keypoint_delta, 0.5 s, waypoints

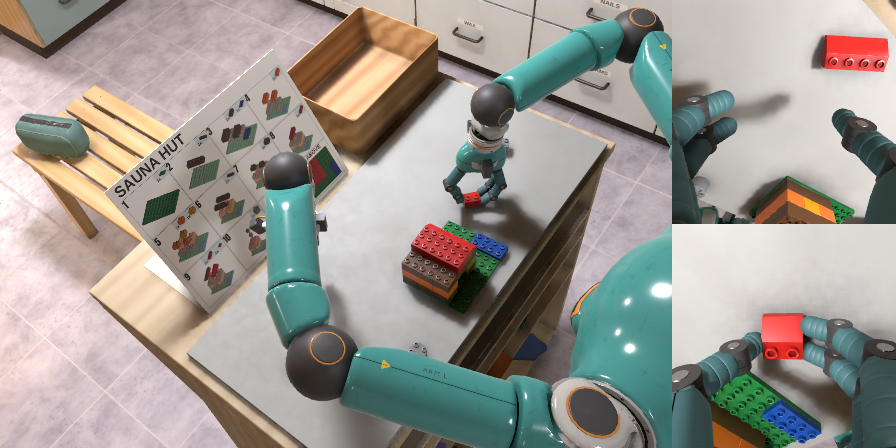R 131 1055 829, -11 99 -2, 98 12 14, 26, tips 0 -23 145, 12 20 146, -12 20 146. L -170 992 658, 0 100 -1, 7 1 100, 75, tips 0 47 146, 12 -46 146, -12 -45 146. Base. Camera 1951, -10 80 59, 99 13 0

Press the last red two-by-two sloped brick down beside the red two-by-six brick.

R479463478525504520491497484t500524489i500481493m500481493 L500500500500500504500500495t500500500i500500500m500500500 B500500500
